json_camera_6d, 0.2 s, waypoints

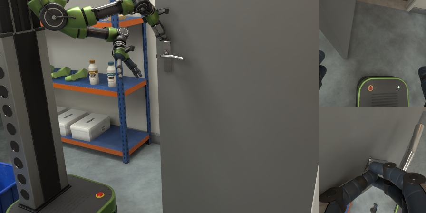R 21 -321 1521, 47 70 54, -6 63 -77, 0, tips 0 -2 144, 12 4 146, -12 4 146. L -148 -152 1620, 40 91 -10, -52 14 -84, 126, tips 0 75 145, 12 -74 147, -12 -74 147. Camera 1342, -3 -93 -35
{"right": {"position": [0.021, -0.321, 1.521], "rotation": [0.881, -0.332, -0.336, -0.057, 0.630, -0.774], "gripper": 0.000, "thumb": [0.000, -0.002, 0.144], "index": [0.012, 0.004, 0.146], "middle": [-0.012, 0.004, 0.146]}, "left": {"position": [-0.148, -0.152, 1.620], "rotation": [0.756, -0.386, -0.528, -0.520, 0.136, -0.843], "gripper": 0.126, "thumb": [0.000, 0.075, 0.145], "index": [0.012, -0.074, 0.147], "middle": [-0.012, -0.074, 0.147]}}

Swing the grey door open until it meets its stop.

{"right": {"position": [0.037, -0.333, 1.549], "rotation": [0.879, -0.329, -0.346, -0.066, 0.635, -0.769], "gripper": 0.000, "thumb": [0.000, -0.003, 0.144], "index": [0.012, 0.005, 0.146], "middle": [-0.012, 0.005, 0.146]}, "left": {"position": [-0.148, -0.152, 1.620], "rotation": [0.756, -0.386, -0.529, -0.520, 0.137, -0.843], "gripper": 0.126, "thumb": [0.000, 0.075, 0.145], "index": [0.012, -0.074, 0.147], "middle": [-0.012, -0.074, 0.147]}}
